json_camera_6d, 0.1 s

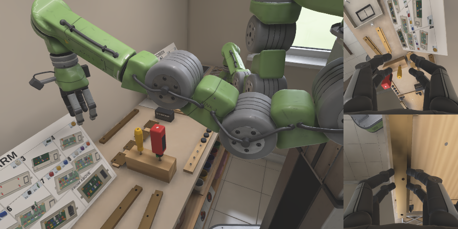R 307 -112 1239, 3 82 57, -90 -22 37, 22, tips 18 -20 146, 18 19 145, -18 19 145, -18 -19 146. L -257 -2 619, 3 83 56, -64 -42 65, 39, tips 18 27 147, 18 -27 147, -18 -27 147, -18 27 147. Base. Camera 676, -3 -83 -56
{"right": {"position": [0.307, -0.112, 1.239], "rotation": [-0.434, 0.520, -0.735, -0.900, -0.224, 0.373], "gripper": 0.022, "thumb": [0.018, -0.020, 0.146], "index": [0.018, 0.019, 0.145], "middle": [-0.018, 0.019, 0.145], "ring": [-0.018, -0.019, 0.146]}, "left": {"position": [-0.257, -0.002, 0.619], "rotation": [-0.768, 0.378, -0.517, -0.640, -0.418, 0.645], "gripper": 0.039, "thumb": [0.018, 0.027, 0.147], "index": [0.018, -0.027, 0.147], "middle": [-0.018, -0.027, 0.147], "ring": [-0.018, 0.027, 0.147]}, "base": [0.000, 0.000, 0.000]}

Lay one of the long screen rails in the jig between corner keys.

{"right": {"position": [0.308, -0.109, 1.243], "rotation": [-0.434, 0.520, -0.736, -0.900, -0.224, 0.373], "gripper": 0.008, "thumb": [0.018, -0.006, 0.141], "index": [0.018, -0.002, 0.136], "middle": [-0.018, -0.003, 0.137], "ring": [-0.018, 0.003, 0.137]}, "left": {"position": [-0.257, -0.002, 0.619], "rotation": [-0.768, 0.378, -0.517, -0.640, -0.419, 0.645], "gripper": 0.039, "thumb": [0.018, 0.027, 0.147], "index": [0.018, -0.028, 0.147], "middle": [-0.018, -0.028, 0.147], "ring": [-0.018, 0.028, 0.147]}, "base": [0.000, 0.000, 0.000]}
